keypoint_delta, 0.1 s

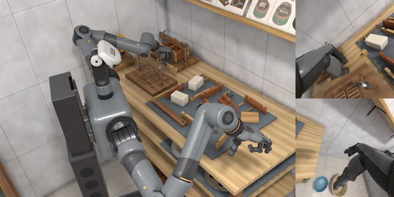R 251 878 816, 1 100 0, 100 -1 9, 96, tips 17 -13 122, 29 106 123, 6 107 125, -13 40 67. L -7 1031 1708, 1 100 3, -83 2 -56, 7, tips 17 -35 123, 25 -59 124, 6 -57 125, -14 -42 57. Base. Camera 1163, -7 60 80, 99 12 0

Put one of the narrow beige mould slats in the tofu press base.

R500500500t500500500r500500500 L458519534507500506496500498t501482494i499509497m500511495r500499499 B500500500
